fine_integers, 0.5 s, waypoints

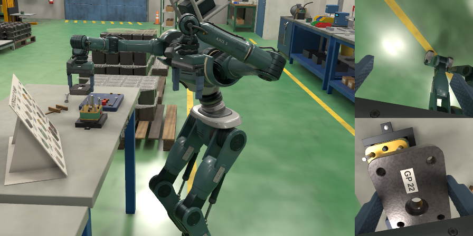R 515 -213 156, 0 0 -100, 87 -49 0, 84. L 352 437 294, -1 1 -100, 12 -99 -1, 110. Base. Camera 970 1476 623, -46 -82 -33, -88 48 3
51469,-21295,15619,27127,15771,27,8397,35179,43704,29373,-31218,-1886,83,11000,0,0,0

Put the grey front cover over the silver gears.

48220,-18345,13994,27104,15762,-118,7397,35058,43769,29391,-31225,-1885,59,11000,-6,4,-2
